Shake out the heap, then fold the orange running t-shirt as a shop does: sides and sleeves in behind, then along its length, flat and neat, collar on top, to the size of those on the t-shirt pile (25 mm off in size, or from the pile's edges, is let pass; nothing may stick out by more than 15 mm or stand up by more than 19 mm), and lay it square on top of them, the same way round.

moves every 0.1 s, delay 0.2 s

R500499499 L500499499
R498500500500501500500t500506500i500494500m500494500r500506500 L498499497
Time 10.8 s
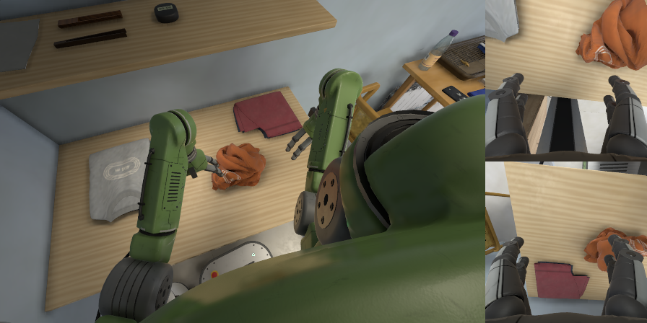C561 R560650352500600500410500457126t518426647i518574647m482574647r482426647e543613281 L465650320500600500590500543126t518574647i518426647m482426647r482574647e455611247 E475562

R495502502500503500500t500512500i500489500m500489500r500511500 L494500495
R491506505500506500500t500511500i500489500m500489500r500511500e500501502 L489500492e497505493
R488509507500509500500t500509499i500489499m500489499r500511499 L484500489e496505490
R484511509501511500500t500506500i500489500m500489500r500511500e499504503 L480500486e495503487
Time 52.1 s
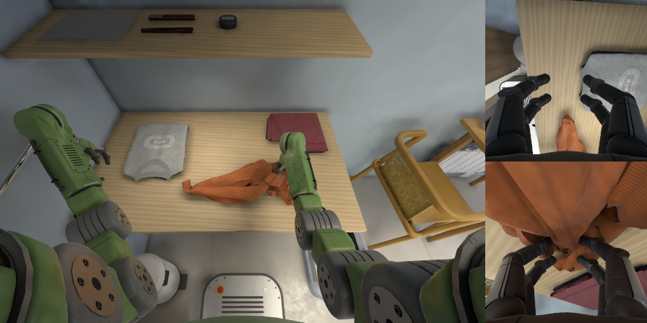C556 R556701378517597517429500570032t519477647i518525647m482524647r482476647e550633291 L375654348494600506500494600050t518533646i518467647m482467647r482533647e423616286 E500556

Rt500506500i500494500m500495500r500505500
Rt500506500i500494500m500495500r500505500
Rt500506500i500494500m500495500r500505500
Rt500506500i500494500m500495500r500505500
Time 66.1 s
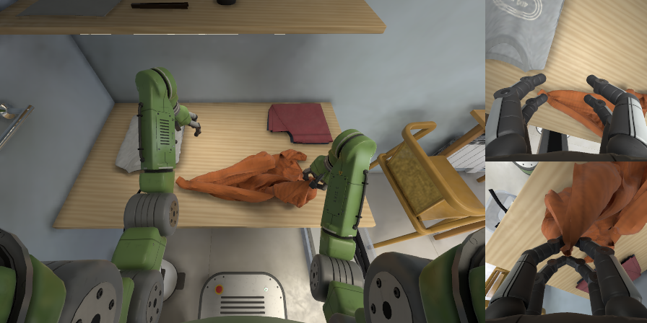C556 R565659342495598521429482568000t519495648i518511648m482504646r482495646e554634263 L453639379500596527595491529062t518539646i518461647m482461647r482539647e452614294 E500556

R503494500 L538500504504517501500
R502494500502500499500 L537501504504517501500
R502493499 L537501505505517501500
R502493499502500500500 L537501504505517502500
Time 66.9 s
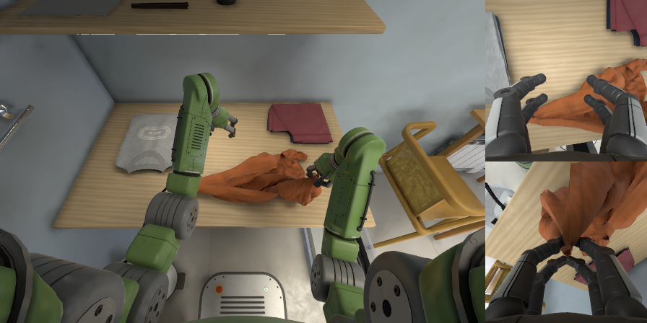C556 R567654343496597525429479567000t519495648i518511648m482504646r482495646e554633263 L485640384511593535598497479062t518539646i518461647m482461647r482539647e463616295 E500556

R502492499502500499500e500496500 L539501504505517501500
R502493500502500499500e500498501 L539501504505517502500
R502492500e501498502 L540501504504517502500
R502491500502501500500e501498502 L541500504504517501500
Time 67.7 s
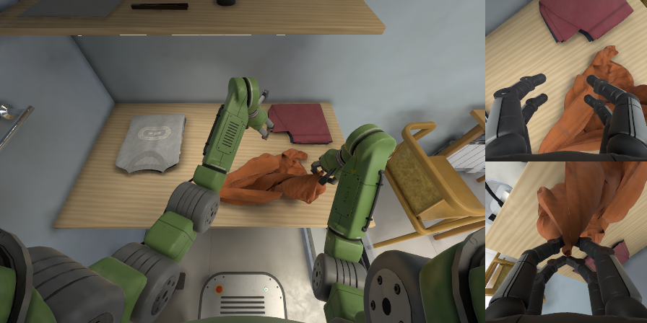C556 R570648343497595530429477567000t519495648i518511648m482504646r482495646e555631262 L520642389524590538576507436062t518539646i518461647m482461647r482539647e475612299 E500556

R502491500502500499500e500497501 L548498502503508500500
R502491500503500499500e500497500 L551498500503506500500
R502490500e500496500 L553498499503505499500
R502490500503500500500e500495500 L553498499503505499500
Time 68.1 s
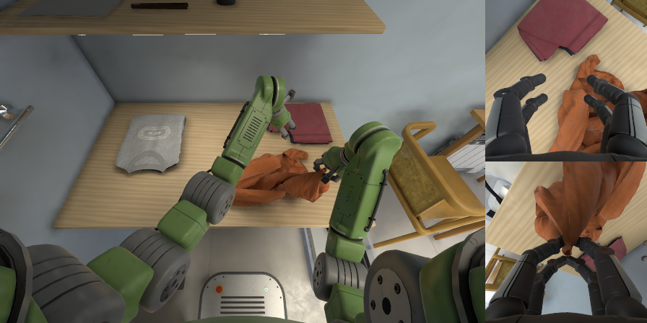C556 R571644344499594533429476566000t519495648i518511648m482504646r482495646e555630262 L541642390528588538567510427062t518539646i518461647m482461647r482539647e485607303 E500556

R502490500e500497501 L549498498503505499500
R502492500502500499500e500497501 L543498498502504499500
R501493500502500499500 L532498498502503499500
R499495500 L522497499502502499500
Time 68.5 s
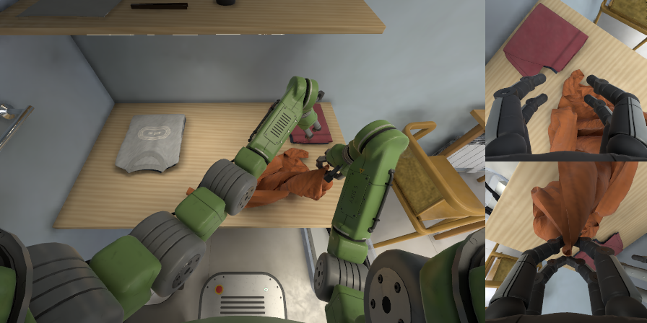C556 R572640344499593536429474565000t519495648i518511648m482504646r482495646e555628262 L563641390531587538562512422062t518539646i518461647m482461647r482539647e496598306 E500556

L510499499
R499498499
L498500498500500500500
L498499499
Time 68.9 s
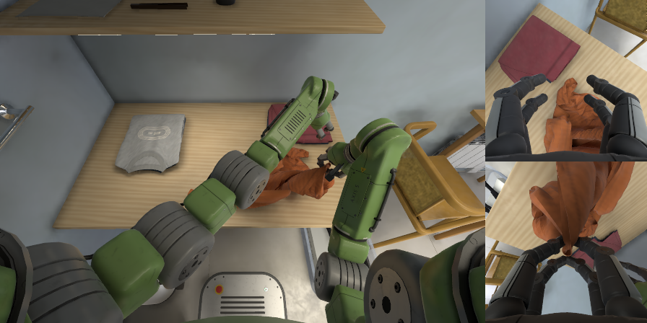C556 R572639345499593537429473565000t519495648i518511648m482504646r482495646e555628262 L569641390532586539560513421062t518539646i518461647m482461647r482539647e500595306 E500556

hold
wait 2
R498498499 L497499499
R497498499 L496499499
hold
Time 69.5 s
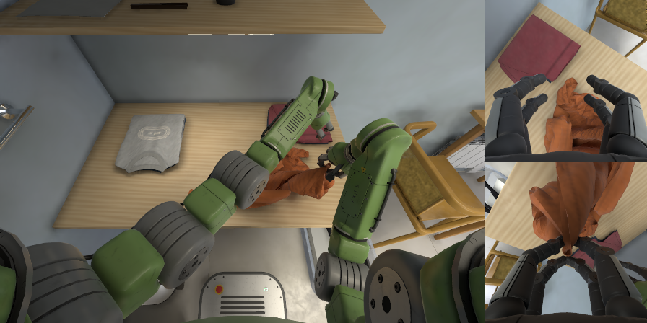C556 R572639345499593537429473565000t519495648i518511648m482504646r482495646e555628262 L569641390532587539560513421062t518539646i518461647m482461647r482539647e500595306 E500556

R498499499
hold
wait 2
R499501499 L499500499
R499506499e500507501 L499505499e500506502
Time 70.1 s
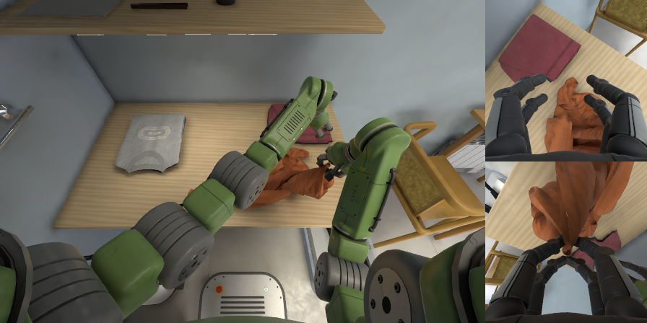C556 R571639345499593537429473565000t519495648i518511648m482504646r482495646e555628262 L568641390532587539560513421062t518539646i518461647m482461647r482539647e499595306 E500556

R499513499e500515501 L499513498e500515501
R499520499e500521501 L498521498e500521501
R499524499e500524500 L499525499e500522501
R499526499e500526500 L499526499e500523501
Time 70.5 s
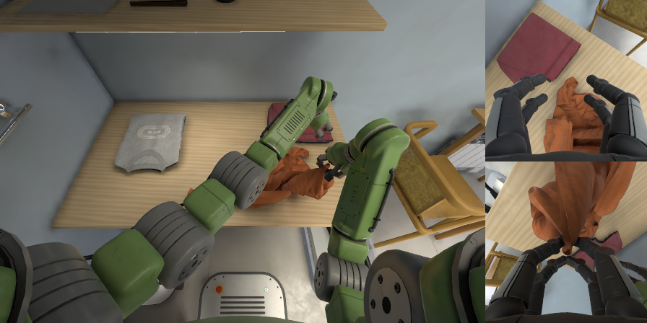C556 R572640345499593537429473565000t519495648i518511648m482504646r482495646e555629262 L568642390532587539560513421062t518539646i518461647m482461647r482539647e500597306 E500556

R499524499e500525500 L499524499e500523501
R499521499e500523501 L499521499e500521501
R499520499e500522501 L499520499e500520501
R499521499e500522501 L499520499e500521501
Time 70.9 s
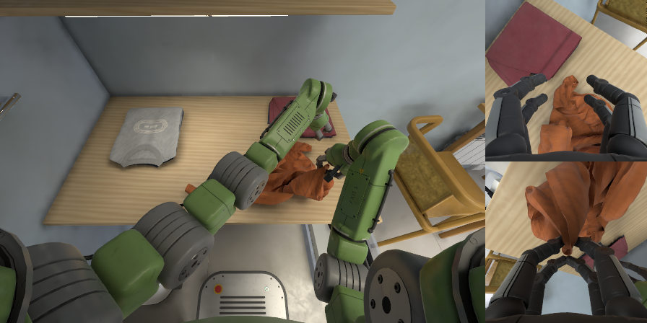C556 R571641345499593537429473565000t519495648i518511648m482504646r482495646e554630262 L568643390532587539560513421062t518539646i518461647m482461647r482539647e499597306 E500556

R499522499e500523501 L499521499e500522501
R499521499e500523501 L499521499e500522501
R499518499e500521501 L499519499e500520501
R499514499e501517502 L499514498e500517501
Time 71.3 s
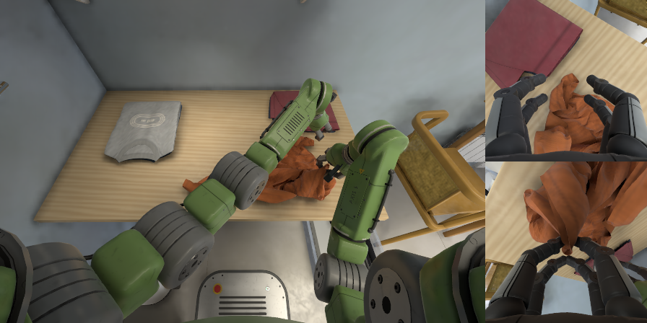C556 R571641345499593537429473565000t519495648i518511648m482504646r482495646e555630262 L568643390532587539560513421062t518539646i518461647m482461647r482539647e500597306 E500556

R499507499e501510502 L499506498e500510501
hold
hold
hold
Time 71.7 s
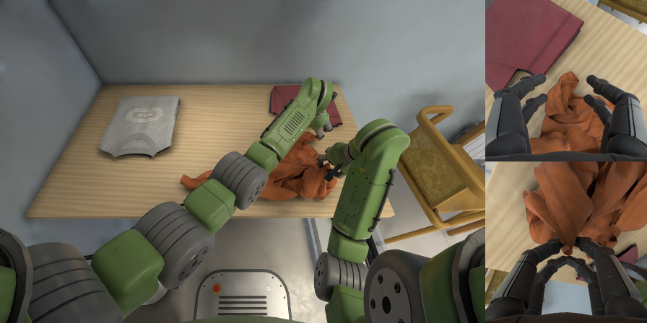C556 R571639345499593537429473565000t519495648i518511648m482504646r482495646e555628262 L568641390532586539560513421062t518539646i518461647m482461647r482539647e500595306 E500556

hold
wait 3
R499503499e500505501 L498503499e500503501
R499511499e500512500 L498511499e500510501
R499519499e500518499 L499519499e500516501
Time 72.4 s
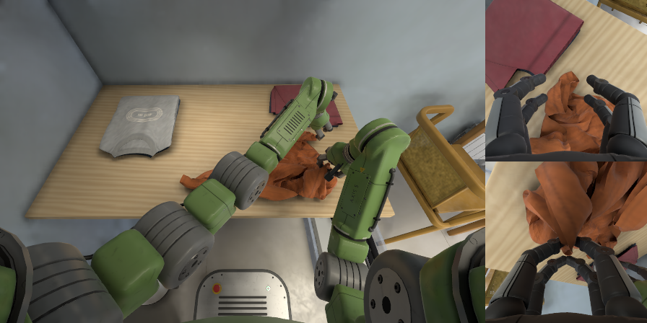C556 R571640345499593537429473565000t519495648i518511648m482504646r482495646e555629262 L568642390532586539560513421062t518539646i518461647m482461647r482539647e500596306 E500556

R499522499e500521499 L499521499e500518501
R499519499e500520500 L499518499e500518501
R500510499e501514502 L499510499e500515502
hold
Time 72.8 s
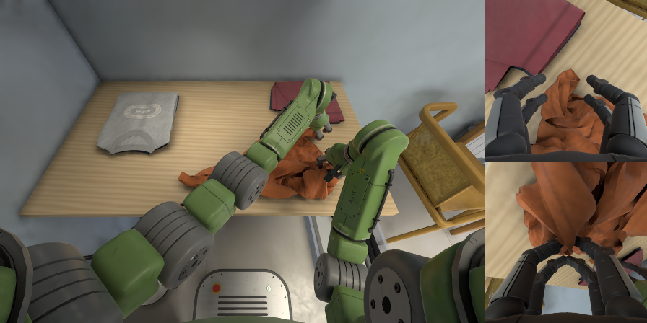C556 R571641345499593537429473565000t519495648i518511648m482504646r482495646e555630262 L568643390532587539560513421062t518539646i518461647m482461647r482539647e499597306 E500556

R499499499
hold
hold
hold
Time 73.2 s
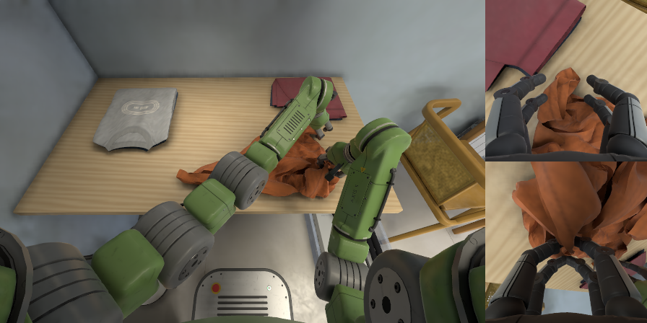C556 R572640345499593537429473565000t519495648i518511648m482504646r482495646e555628262 L568641390532586539560513421062t518539646i518461647m482461647r482539647e500596306 E500556

hold
L502500502500501500500
L506500505501502500500
L510501508501503501500
L512503509502504501500
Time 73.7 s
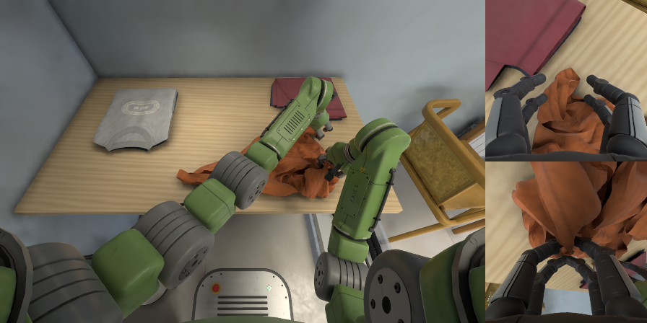C556 R572640345499593537429473565000t519495648i518511648m482504646r482495646e555628263 L569642391532587539560513421062t518539646i518461647m482461647r482539647e501593308 E500556

L511505508502504501500
L507508505502504501500
L503509502502503500500
L499511499
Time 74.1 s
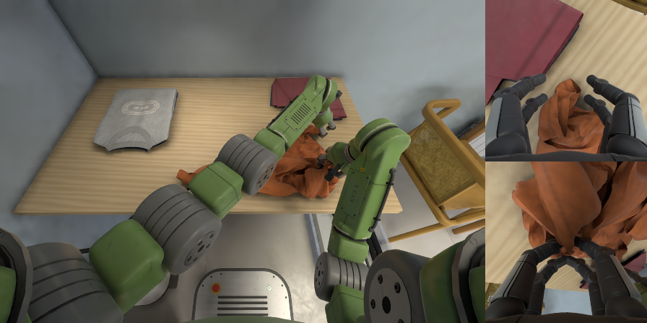C556 R572640345499593537429473565000t519495648i518511648m482504646r482495646e555628262 L574644395532586539555516418062t518539646i518461647m482461647r482539647e505581312 E500556

L498511498
L498508498
hold
L497507498
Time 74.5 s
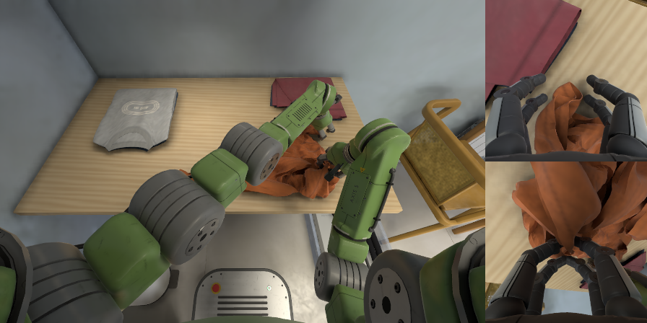C556 R572640345499593537429473565000t519495648i518511648m482504646r482495646e555628263 L575647396534586539554517417062t518539646i518461647m482461647r482538646e505579313 E500556

Lr500502501
Lr500503501
Lr500503502
Lr500504502
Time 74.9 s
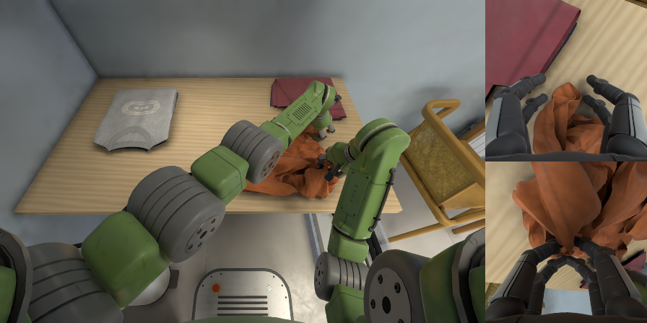C556 R572640345499593537429473565000t519495648i518511648m482504646r482495646e555628263 L575648396534586539554516417062t518539646i518461647m482461647r482538646e505579313 E500556

Lt500497500i500503500m500503500r500498501
Lt500495500i500505500m500505500r500495501
Lt500495500
Lt500495500i500505500m500505500
Lt500495500i500505500m500505500r500495500
Lt500495500i500505500m500505500
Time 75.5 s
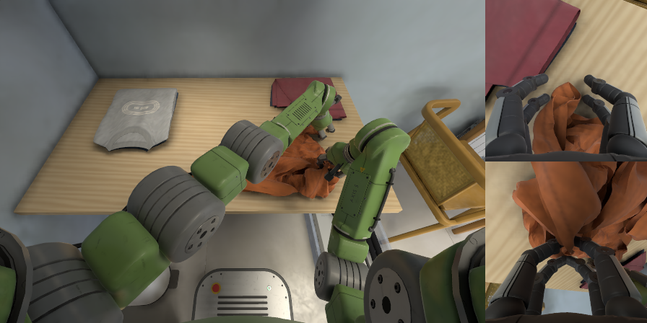C556 R572640345499593537429473565000t519495648i518511648m482504646r482495646e555628263 L575648396534586539554516417052t518534646i518465647m482465647r482536646e505579313 E500556

Lt500495500i500505500m500505500
Lt500495500i500505500m500505500r500496501
Lt500495500i500505500m500505500r500496501
Lt500495500i500505500m500505500
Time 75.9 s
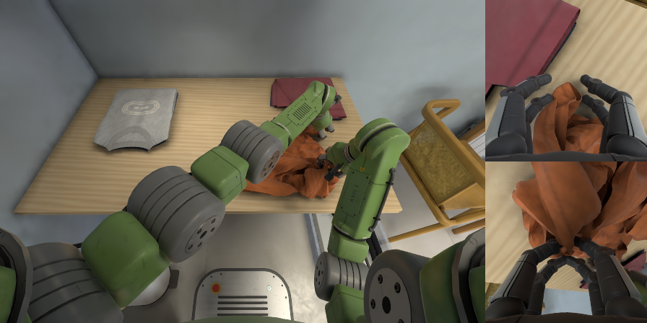C556 R572640345499593537429473565000t519495648i518511648m482504646r482495646e555628263 L575648396534586539554516417040t518527646i518471647m482471647r482535646e505579313 E500556

Lt500495500i500505500m500505500
Lt500495500i500505500m500505500r500496501
Lt500495500i500505500m500505500
Lt500495500i500505500m500505500r500500501
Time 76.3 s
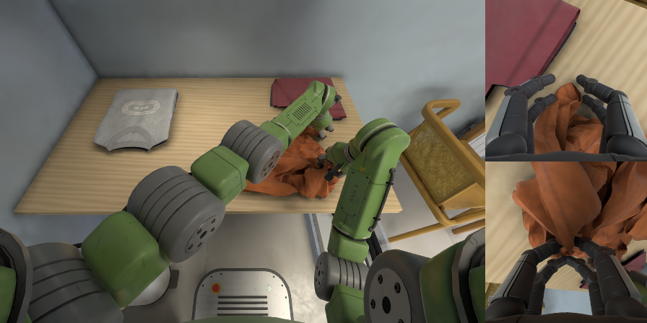C556 R572640345499593537429473565000t519495648i518511648m482504646r482495646e555628263 L575648396534586539554516417028t518521646i518477647m482477647r482535646e505579313 E500556

Lt500495500i500505500m500505500
Lt500495500i500505500m500505500
Lt500495500i500505500m500505500
Lt500495500i500505500m500505500
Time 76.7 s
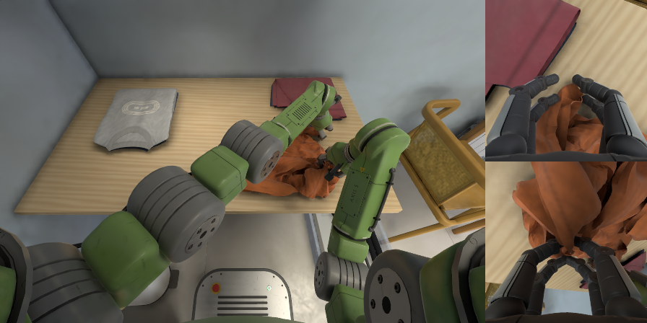C556 R572640345499593537429473565000t519495648i518511648m482504646r482495646e555628263 L575648396534586539554516417016t518515646i518483647m482482647r482536646e505579313 E500556

Lt500495500i500505500m500506500
Lt500495500i500505500m500506500r500500501
Lt500495500i500505500m500506500
Lt500495500i500505500m500506500
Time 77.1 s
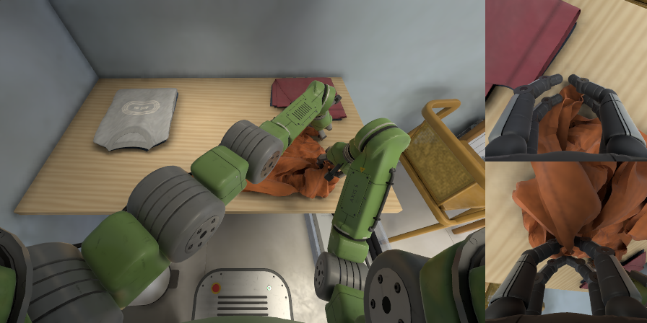C556 R572640345499593537429473565000t519495648i518511648m482504646r482495646e555628263 L575648396534586539554516417004t518509646i518488647m482488647r482536646e505579313 E500556

Lt500495500i500506499m500506499
Lt500495500i500506500m500506500
Lt500495500i500506500m500506500
Li500507499m500505500
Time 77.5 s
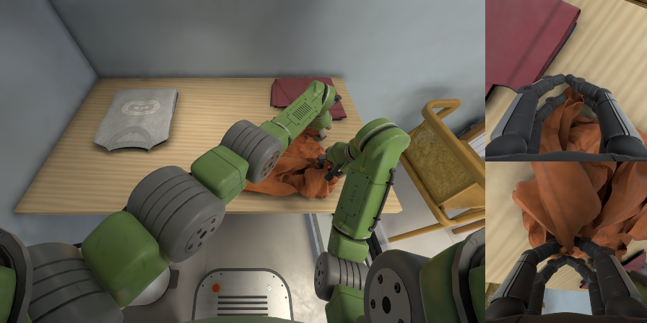C556 R572640345499593537429473565000t519495648i518511648m482504646r482495646e555628263 L575648396534586539554516417000t518505647i518492648m482495647r482536646e505579313 E500556

Lt500496498i500506497m500503498r500498500
Lt500486492i500521489m500516491r500482497
Lt500474484i500536476m500530479r500464489
Lt500465474i500548460m500539465r500451477
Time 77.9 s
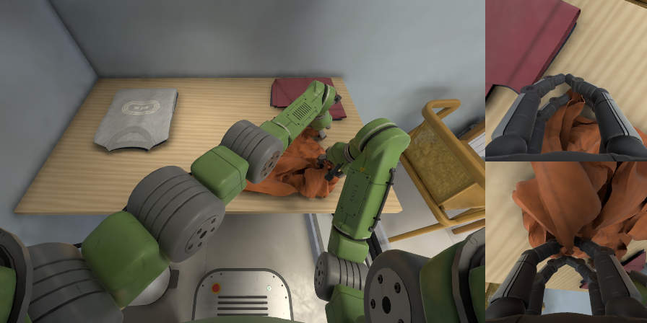C556 R572640345499593537429473565000t519495648i518511648m482504646r482495646e555628263 L575648396534586539554516417000t518504648i518492648m482502645r482533646e505579313 E500556

Lt500464473i500549457r500458478
hold
Lm500533469
hold
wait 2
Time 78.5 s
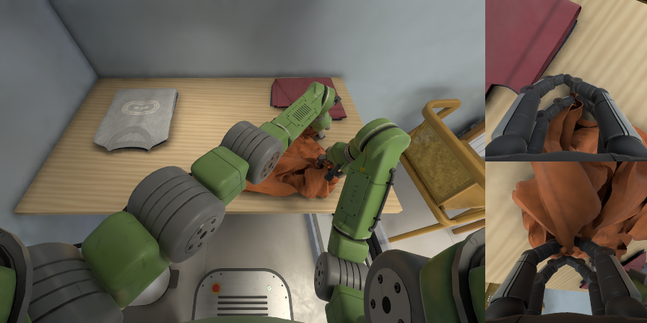C556 R572640345499593537429473565000t519495648i518511648m482504646r482495646e555628263 L575649395533586539554517417000t518501646i518493648m482508641r482524644e505579313 E500556

R500496500500501500500 L496496498500499500500e496525497
R501491501 L492487497499498500500e493539493
R503486503501502500500 L487475494499497500500e491537493
R504481504501502500500e503485507 L483466492499496500500e492525494
R505477504501502500500e503479507 L479462491498493499500e492518496
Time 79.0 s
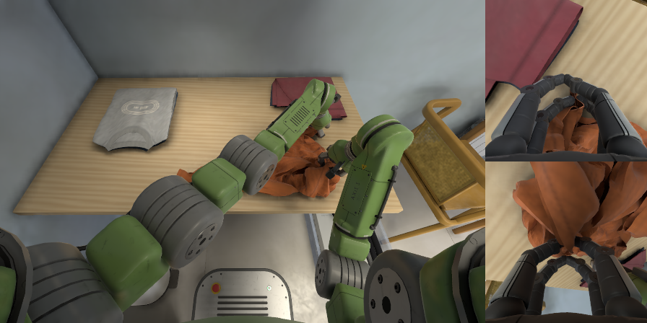C556 R572636345500593538430473566000t519495648i518511648m482504646r482495646e555626264 L572643394532586539556516418000t518501646i518493648m482508641r482524644e503591310 E500556

R505475505501503500500 L476460491498491497500
R505474507502504500500 L473462492497488496500
R504473509503504501500 L471466493497485495500
R504474510504504501500 L470468494497484495500
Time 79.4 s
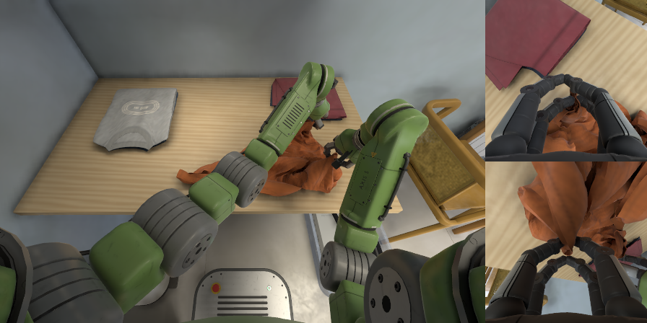C556 R575626349501592539433472568000t519495648i518511648m482504646r482495646e557618268 L563628391531586541566512426000t518501646i518493648m482508641r482524644e499600308 E500556

R504474510504504500500 L469470494497483494500
R503474510504504500500 L468471494496483494500
R503474511504504500500 L466472494496483494500
R503474512504504500500 L466473494497484494500
